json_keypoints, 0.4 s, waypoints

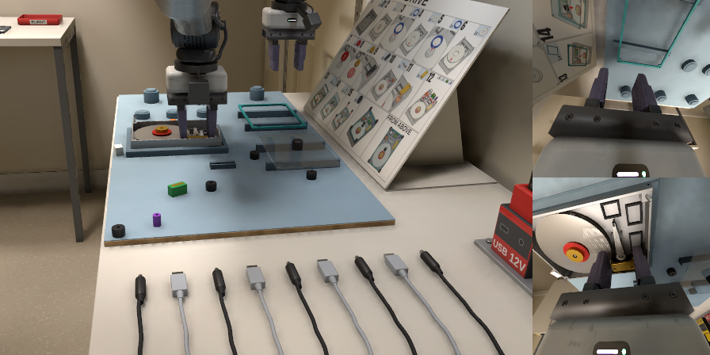R 20 37 40, -1 0 -100, 98 22 -1, 35. L 171 249 113, 0 0 -100, -97 -22 0, 39. Base. Camera 144 -859 347, 0 92 -40, 100 2 3
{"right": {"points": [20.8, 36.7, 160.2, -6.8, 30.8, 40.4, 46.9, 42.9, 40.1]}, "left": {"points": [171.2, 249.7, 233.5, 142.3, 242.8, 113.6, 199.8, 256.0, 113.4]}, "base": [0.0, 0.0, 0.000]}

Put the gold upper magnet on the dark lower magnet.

{"right": {"points": [20.4, 37.6, 160.3, -14.2, 29.2, 40.5, 54.1, 44.6, 40.2]}, "base": [0.1, -0.1, 0.000]}
